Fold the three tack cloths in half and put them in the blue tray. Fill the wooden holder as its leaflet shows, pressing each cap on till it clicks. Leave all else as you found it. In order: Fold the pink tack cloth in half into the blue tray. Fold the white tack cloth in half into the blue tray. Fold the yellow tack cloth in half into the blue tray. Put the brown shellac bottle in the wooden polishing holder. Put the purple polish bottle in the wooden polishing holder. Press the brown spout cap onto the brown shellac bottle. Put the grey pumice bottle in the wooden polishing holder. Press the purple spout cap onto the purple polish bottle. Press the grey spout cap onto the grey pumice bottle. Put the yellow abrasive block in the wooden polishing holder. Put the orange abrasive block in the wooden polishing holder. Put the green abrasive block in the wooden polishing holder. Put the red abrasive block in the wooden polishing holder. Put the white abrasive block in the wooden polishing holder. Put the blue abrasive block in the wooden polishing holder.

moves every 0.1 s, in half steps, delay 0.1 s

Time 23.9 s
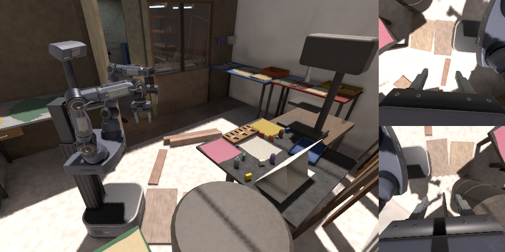C531 R429648506501600499600499500066e361595469 L428649582500600499400500500066e358596616

R490500501 L490500501 B500500500
hold
hold
hold
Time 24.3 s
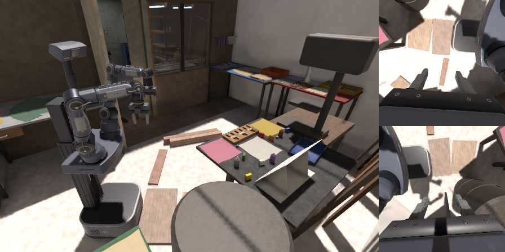C531 R419645507504600499600496500066e356595469 L419646582503600498400503501066e354595617

hold
hold
hold
hold
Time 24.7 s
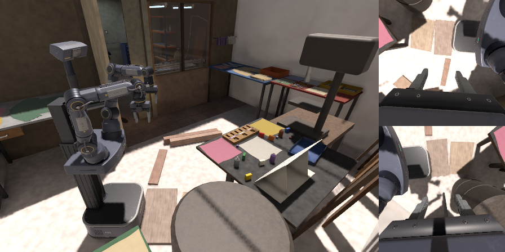C531 R426647507502600499600498500066e359595469 L426648582501600498400501500066e356595616

hold
R502500498
R502500500
hold
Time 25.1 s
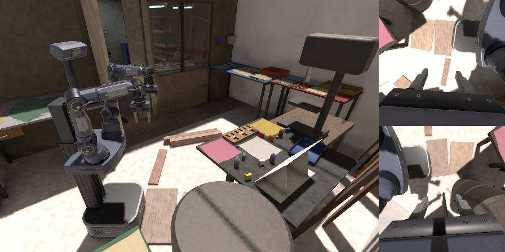C531 R427648507502600499600498500066e359595469 L427649582501600499400501500066e357595616

hold
hold
R502502500
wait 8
B504499500
